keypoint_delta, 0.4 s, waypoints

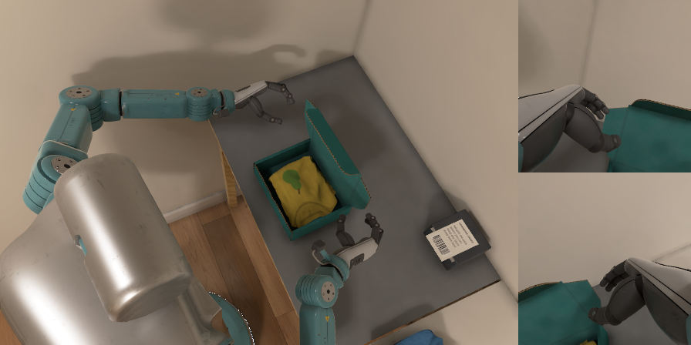R 231 1051 381, 3 39 92, 100 0 -4, 45, tips 15 16 124, 21 76 125, 4 77 125. L 64 1033 679, 82 47 -33, -50 30 -81, 45, tips 15 -17 124, 21 -77 125, 4 -76 125. Base. Camera 1254, 0 90 43, 100 0 0

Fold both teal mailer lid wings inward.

R510495515505505498496506499t500500500m500500500 L526512547483477467487505460t500500500i500500500m500500500 B500500500
